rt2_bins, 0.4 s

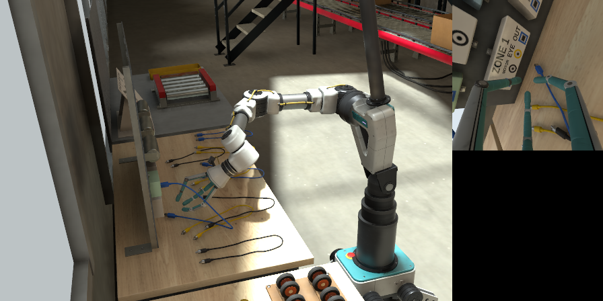R 827 63 78, 79 -14 -59, -57 16 -80, 32, tips 0 -23 199, 19 11 199, -20 11 199. Base. Camera 963 1562 986, -18 -88 -43, -97 23 -7

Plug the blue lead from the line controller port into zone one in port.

0 129 114 117 138 176 97 208 128 128 128 128 128 128 128 128 128 128 128 128
